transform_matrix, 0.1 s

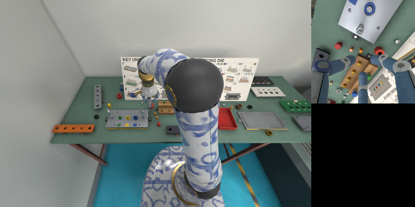R 446 181 147, 2 -4 -100, 100 -1 2, 33, tips 0 -25 147, 21 12 147, -21 12 146. Base. Camera 15 151 687, 61 0 -79, 0 -100 0
matrix: 0.009 1.000 0.016 0.446 0.999 -0.008 -0.036 0.181 -0.036 0.016 -0.999 0.147; gripper: 0.033; thumb: 0.000 -0.025 0.147; index: 0.021 0.012 0.147; middle: -0.021 0.012 0.146
base: 0.000 0.000 0.000

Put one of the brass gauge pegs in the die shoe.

matrix: 0.026 1.000 0.008 0.461 0.999 -0.025 -0.019 0.136 -0.019 0.008 -1.000 0.125; gripper: 0.034; index: 0.022 0.012 0.146; middle: -0.021 0.013 0.146
